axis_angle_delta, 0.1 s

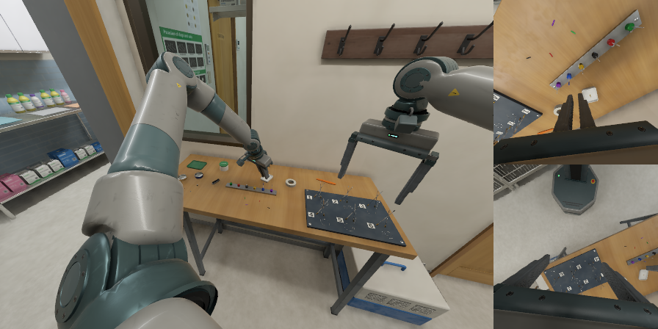R 594 99 315, 0 0 -100, 0 100 0, 128. L 649 509 90, 42 0 -91, 0 100 0, 13. Camera 116 68 609, 56 62 -55, 74 -68 0

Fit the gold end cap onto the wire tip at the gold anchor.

right position: 0.0 0.0 0.0
left position: 4.1 2.6 -0.6; rotation: -0.82 -0.54 0.19 0.1
